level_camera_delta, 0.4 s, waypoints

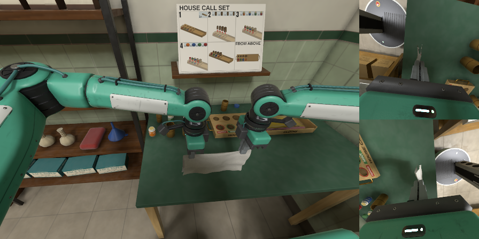R 229 405 310, -1 100 0, 8 0 -100, 2. L 41 405 291, 0 100 -1, -8 1 100, 2. Base. Head -8 40. Camera 1415, 0 64 76, 100 0 0

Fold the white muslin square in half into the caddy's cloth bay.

R501501501500500500498 L500501501500500500498 B533481433
